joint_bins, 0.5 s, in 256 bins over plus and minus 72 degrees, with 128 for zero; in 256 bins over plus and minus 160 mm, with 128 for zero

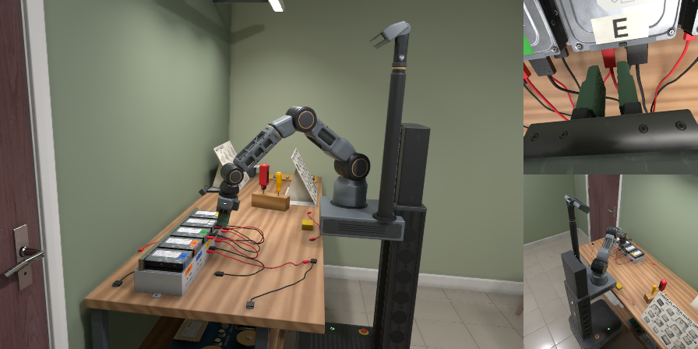R joints -30 46 87 -7 39 33, 544 261 115, 16 0 -99, 3 -100 0, 17. Torso joints 548. Base. Camera 217 1671 598, 13 -97 -20, -99 -14 3

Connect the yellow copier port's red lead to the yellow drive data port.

124 110 152 142 120 63 75 128 128 128 128
